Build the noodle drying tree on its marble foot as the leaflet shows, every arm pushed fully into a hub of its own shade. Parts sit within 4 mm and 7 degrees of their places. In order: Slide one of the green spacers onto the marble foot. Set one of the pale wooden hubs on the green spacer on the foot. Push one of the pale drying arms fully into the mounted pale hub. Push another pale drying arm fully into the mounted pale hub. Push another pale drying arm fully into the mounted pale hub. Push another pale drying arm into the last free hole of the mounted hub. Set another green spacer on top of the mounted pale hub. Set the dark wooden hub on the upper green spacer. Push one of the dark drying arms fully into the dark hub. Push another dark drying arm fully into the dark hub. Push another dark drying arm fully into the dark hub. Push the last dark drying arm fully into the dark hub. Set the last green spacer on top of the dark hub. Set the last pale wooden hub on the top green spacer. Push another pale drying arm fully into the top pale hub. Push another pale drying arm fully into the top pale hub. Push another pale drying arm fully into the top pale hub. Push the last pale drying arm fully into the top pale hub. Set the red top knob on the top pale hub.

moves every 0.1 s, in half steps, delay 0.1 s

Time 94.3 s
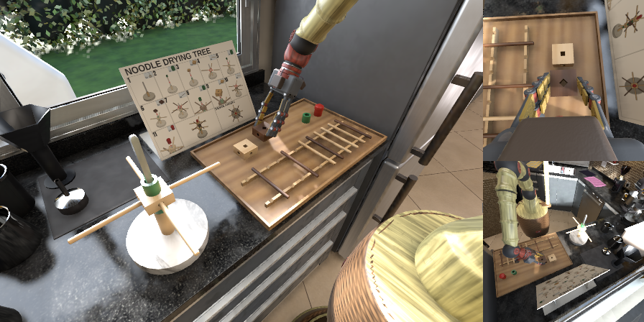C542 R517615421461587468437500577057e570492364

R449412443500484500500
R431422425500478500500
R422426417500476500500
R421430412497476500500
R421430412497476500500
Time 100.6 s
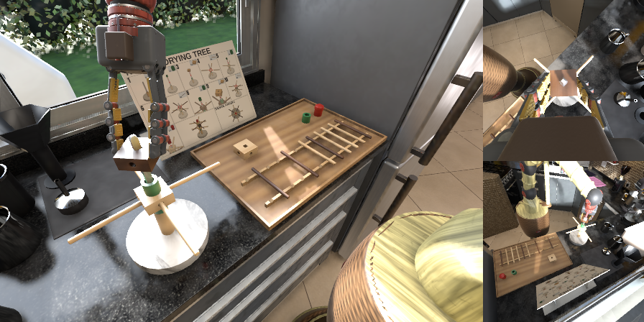C542 R453569331495586449400500510057e544473319

R504540499
R504524499500500500513
R504508499
R503500500
hold
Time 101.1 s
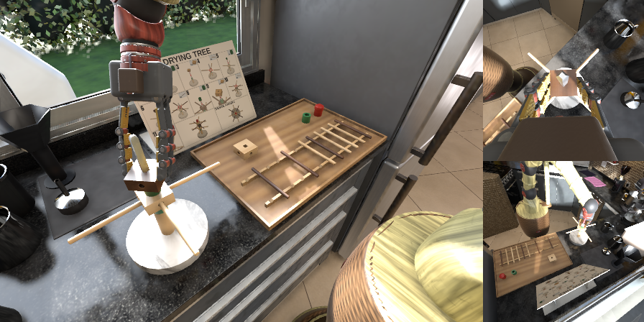C542 R454579331495586449401500510057e541475320

hold
hold
hold
hold
R507484521
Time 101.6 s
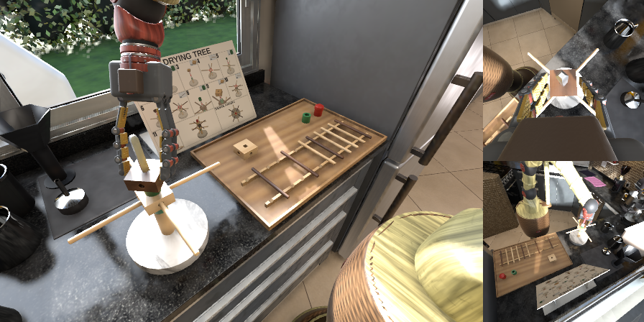C542 R454579331495586449401500510070e541475320

R511472544
R515468559501506501500
R524474562504514501460
R538490545507530501460
R550510523513548501460
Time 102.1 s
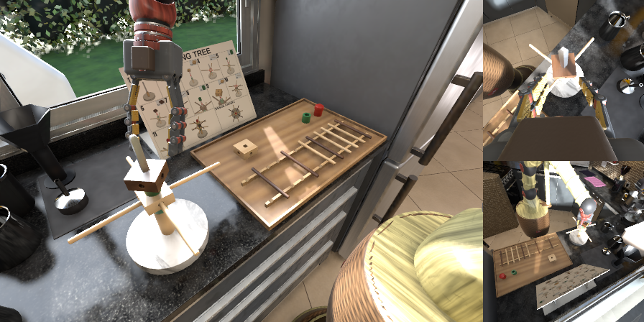C542 R457574344491587451402499518070e544474323

R564528509516564501500
R571534507518572498500
R574538510518576495461
R571540516518576493500
R571542519517576491500
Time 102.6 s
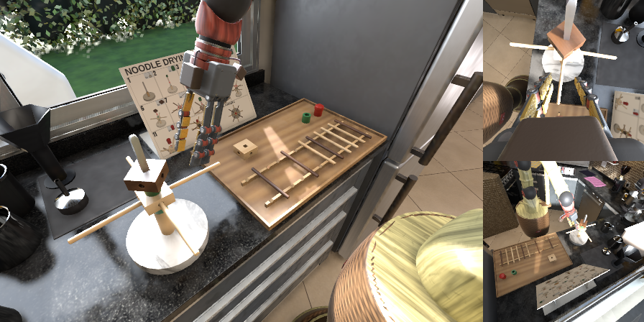C542 R474583347469592477430494571046e565465312

R570540520515576487500
R567538520514574486500
R564536523511570486500
R563536524510568484500
R561536529508568483500
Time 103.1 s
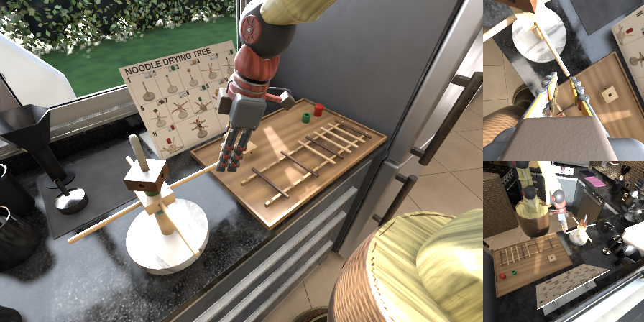C542 R491594353474596509488488599027e576461303

R563536533507570481500
R566538536504574482500
R567540540502576480500
R566542544501574479500
R559546540498568482500
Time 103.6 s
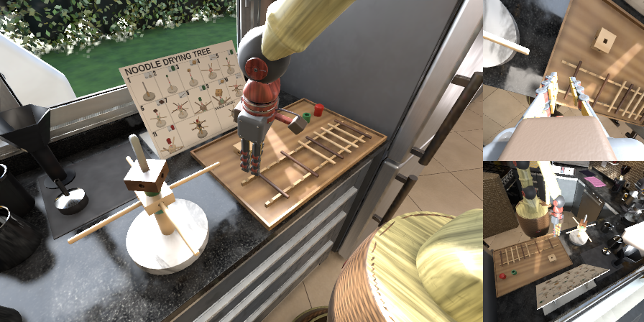C542 R507605362500598520549482586027e571464306

R550550534498558484500
R539550523498540487500
R524544512498522493500
R510528504500510497500
R504510501
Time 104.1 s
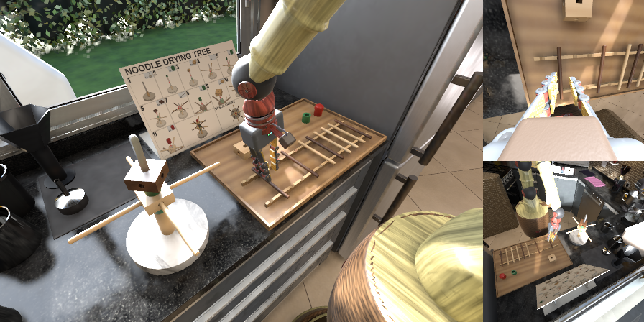C542 R516618369518597514575477562027e559471317

R503500500
hold
hold
hold
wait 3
R503512500
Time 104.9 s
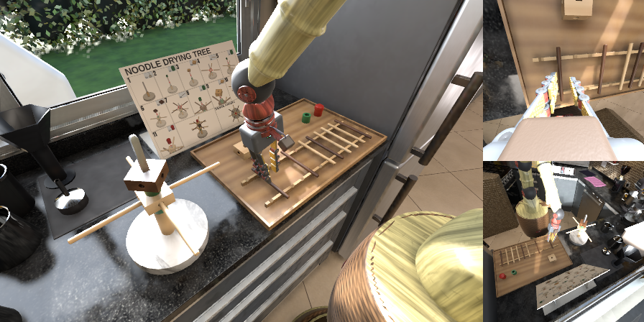C542 R516619369518597514576477561027e558472318

R503526500
R503532500500498500500
R501528499
R504524496
R504518499
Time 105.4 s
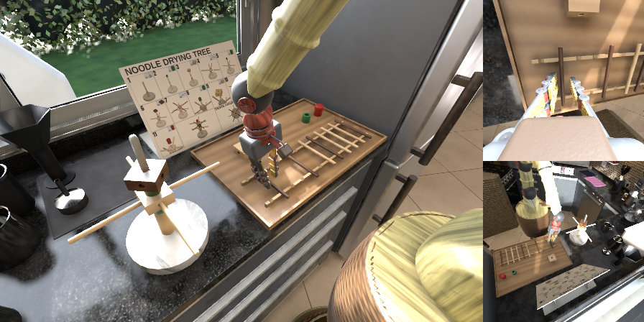C542 R516625369518597514575477562027e554475321

R503508500
hold
hold
R503496500501500501472
hold
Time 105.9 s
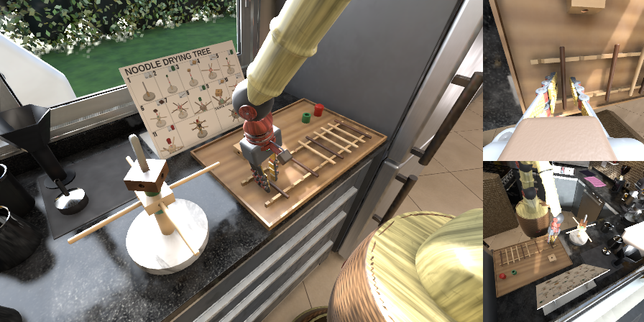C542 R516628369518597515575477562027e553476322

hold
hold
hold
hold
hold
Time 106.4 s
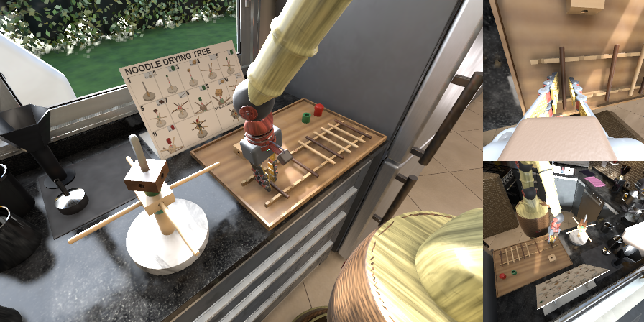C542 R516628369518597515575477562017e553476321

hold
hold
hold
hold
hold
R504474499
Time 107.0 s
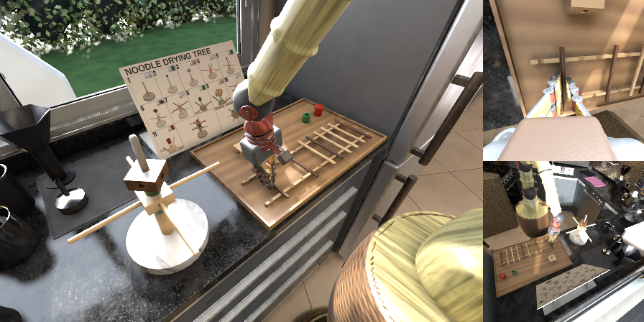C542 R516628369518597515575477562009e553476321

R501448499500502500500
R489416503500510500500
R475400509499522499500
R451396519500542497500
R431406522501558496500
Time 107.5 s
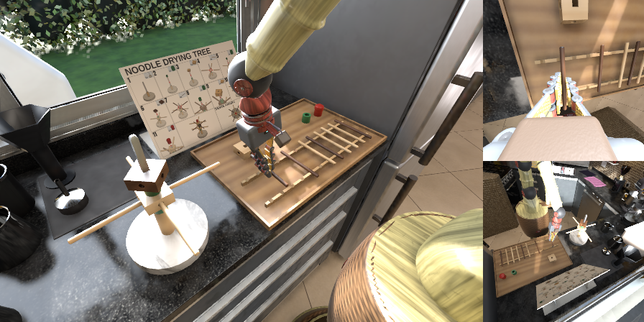C542 R514613369518597514580477556008e559470317

R417416520501566496500
R413424513501568496500
R412430502500568497500
R409438493500570497500
R408448483499570496500
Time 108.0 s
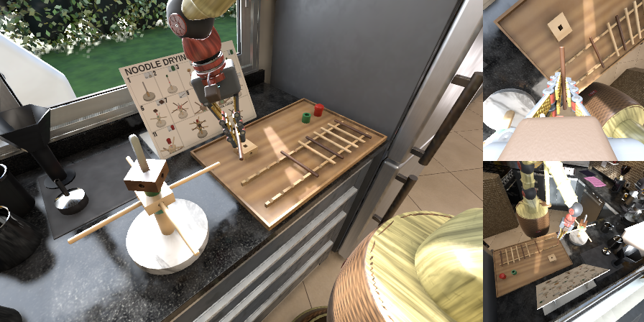C542 R492592373527596502596473504008e549472321

R405458475499570496500
R400468465497570497500
R399476455497570497500
R400484445497570497500
R398490438496568499500
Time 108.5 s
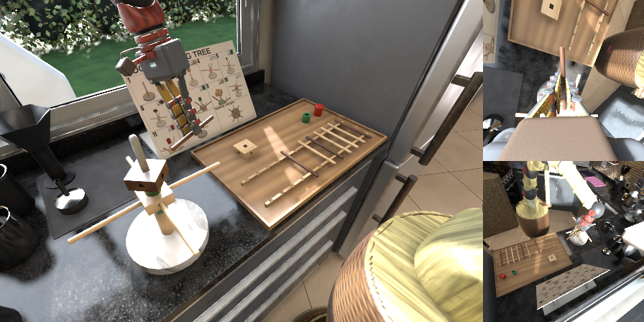C542 R466582366526595483579469447008e534481327

R398496435496568499500
R398498433497568500500
R398500433496568501500
R401498432496566501500
R413498438494562503500
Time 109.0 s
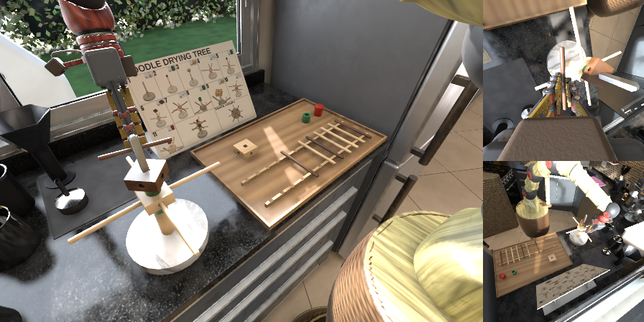C542 R439581349514594468534465413008e522489326

R428498445494554503500
R457498456496544501500
R481498465499534501500
R505498474499522501500
R521496484499510501500
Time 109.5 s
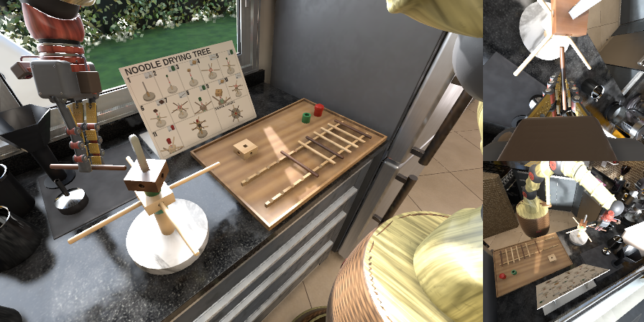C542 R423581336498593462494462408008e519490323

R520496494
hold
hold
hold
hold
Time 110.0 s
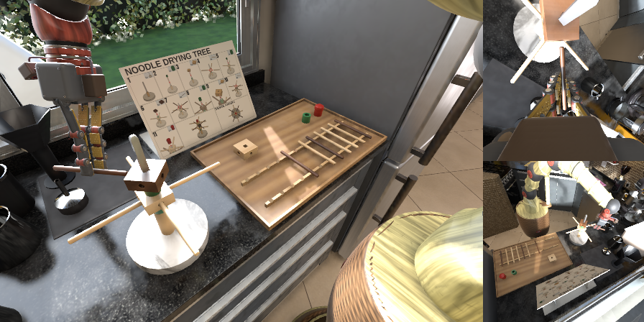C542 R425581334496592462490462408008e522487321

hold
hold
hold
hold
R504496499
R510496498
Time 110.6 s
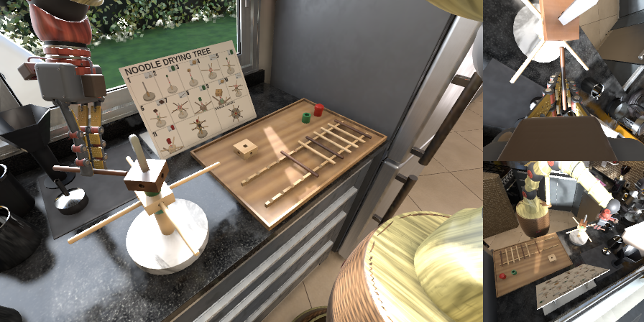C542 R425581334496592462490462408008e522487321

R514496497
R516494498
R514494500
R511496500
R510498498
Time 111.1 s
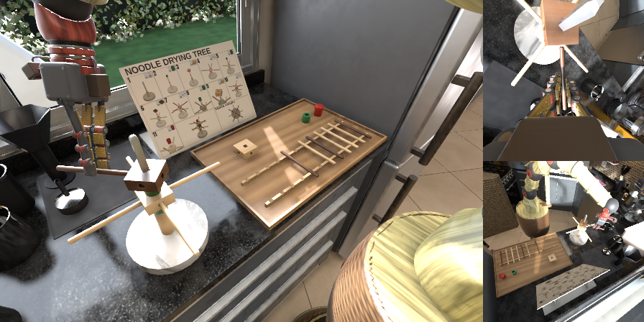C542 R428581334496592462490462408008e524485321

R508496497
R510496498
R513496498
R516496498
R516496498
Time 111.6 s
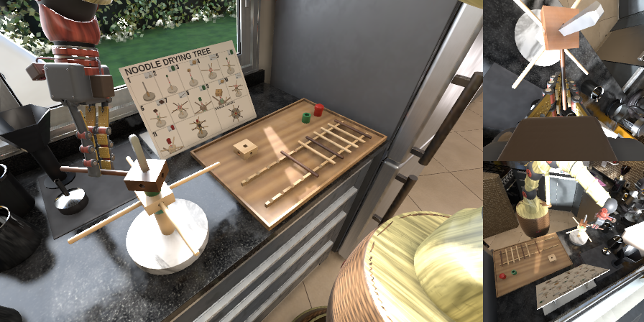C542 R429581334496592462490462408008e525484321

R514496497
R513496498
R510496498
R510496498
R510496498
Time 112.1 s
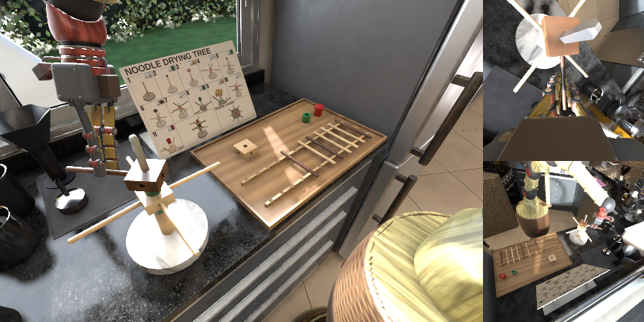C542 R432581333496592462490462408008e527483320

hold
hold
hold
R504496499500500500513
hold
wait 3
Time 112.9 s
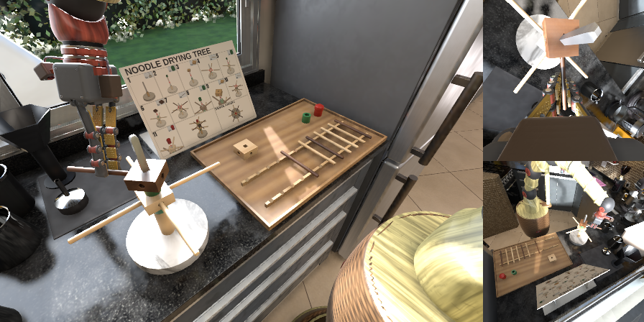C542 R433581333496592462490462408008e528482320

hold
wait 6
R504496499
hold
hold
R506474508
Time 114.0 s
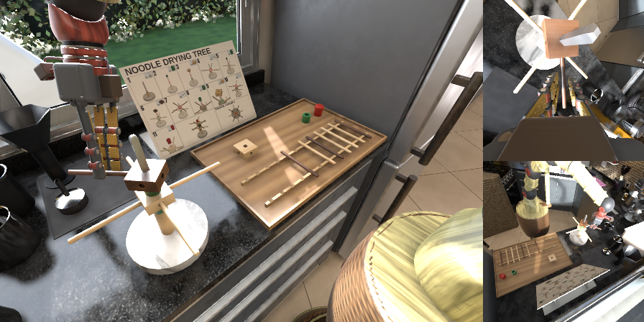C542 R433581333496592462490462408022e528482320

R509452520
R518438534500494500500
R532444542500484500506
R552466553503468500500
R570490560504452499500
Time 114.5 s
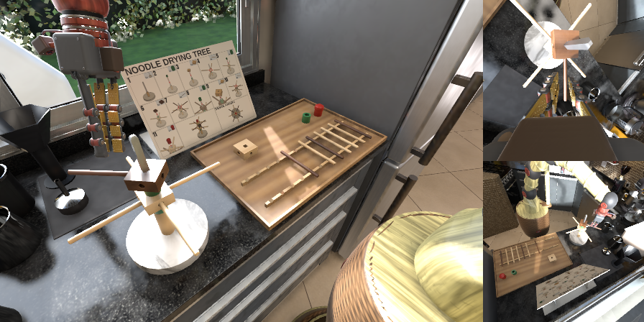C542 R436571340497592462495462408022e530480322

R589508566504442499500
R600516569503434500500
R610522565504430501500
R610526559504430501500
R611534552504430501500
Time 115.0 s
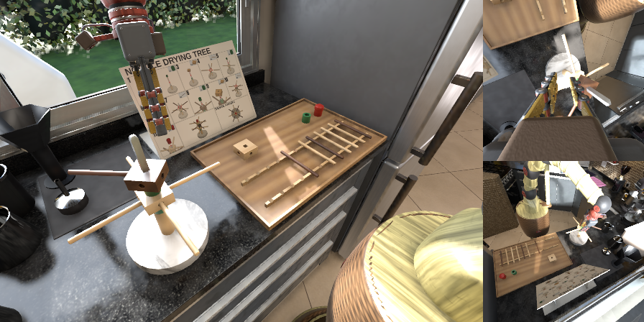C542 R458573357515594469543465416028e536479326

R611540549506430503500
R613544545506432503500
R614546540504432501500
R614550538504430501500
R612552536503430503500
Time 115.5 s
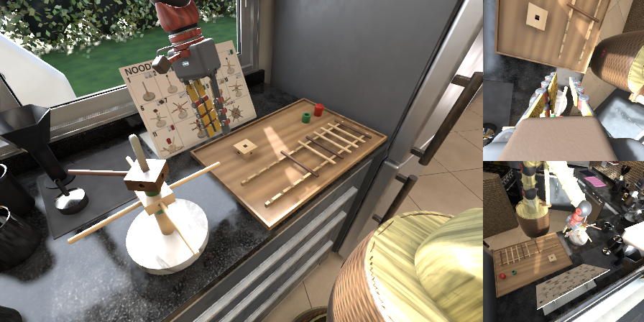C542 R487584370526595485585470456028e547473325

R611552535501432504500
R612552536501432504500
R612552536501432504500
R611552535501432504500
R608554535500434503500
